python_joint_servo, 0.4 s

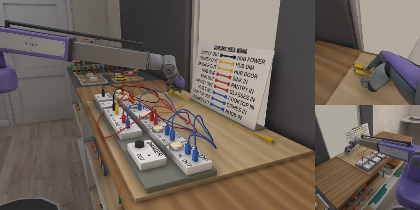R joints 23 80 297 44 -60 -18, 866 -173 884, -2 61 -79, 99 -11 -11, 9, tips 15 28 122, 15 67 123, 6 36 87, -8 31 78, -18 32 70. Torso joints 686. Base. Camera 98 -1245 1212, 51 81 -30, 84 -54 -1
arm.servo_j([0.394, 1.391, 0.297, 0.776, -1.053, -0.308])
arm.gripper.move(0.009)
arm.move_thumb(0.015, 0.028, 0.122)
arm.move_index(0.015, 0.067, 0.123)
arm.move_middle(0.006, 0.036, 0.087)
arm.move_ring(-0.008, 0.031, 0.078)
arm.move_little(-0.018, 0.032, 0.070)
torso.move(0.686)
base.move(0.000, 0.000, 0.000)

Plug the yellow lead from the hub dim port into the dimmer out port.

arm.servo_j([0.395, 1.372, 0.299, 0.784, -1.040, -0.323])
arm.move_thumb(0.014, 0.027, 0.122)
arm.move_ring(-0.008, 0.031, 0.077)
arm.move_little(-0.018, 0.033, 0.071)
